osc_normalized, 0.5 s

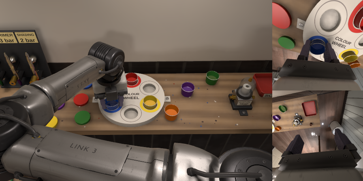R 459 -139 309, 0 0 -100, 0 -100 0, 94. L 430 443 35, 0 1 -100, 17 -99 -1, 42. Base. Camera -66 379 637, 66 -2 -75, -4 -100 -1

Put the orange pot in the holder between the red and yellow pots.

[0.000, 0.000, 0.000, 0.000, 0.000, 0.000, -1.00, 0.000, 0.001, -0.002, 0.000, 0.000, 0.000, -0.11, 0.000, 0.000, 0.000]
